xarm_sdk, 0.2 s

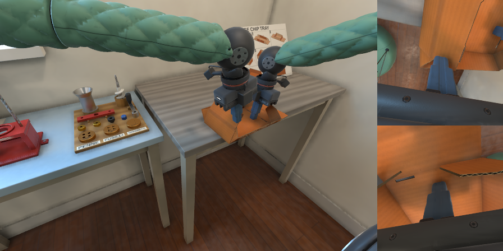R 571 -473 14, -1 8 -100, -99 -14 -1, 0. L 491 -327 91, 4 -26 -97, 16 -95 26, 0. Base. Camera 139 -36 383, 75 -29 -60, -36 -93 0
right.set_servo_cartesian([571.1, -472.9, 14.3, -179.7, 4.8, -82.0])
right.set_gripper_position(0)
left.set_servo_cartesian([490.6, -326.9, 91.2, 165.0, 0.4, 9.7])
left.set_gripper_position(0)
base.move(0.0, 0.0, 0.0)

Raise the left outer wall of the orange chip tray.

right.set_servo_cartesian([570.3, -473.5, 4.4, -180.1, 4.9, -82.0])
left.set_servo_cartesian([482.7, -319.2, 93.9, 166.3, 0.6, 9.7])
base.move(-0.1, -0.1, 0.0)
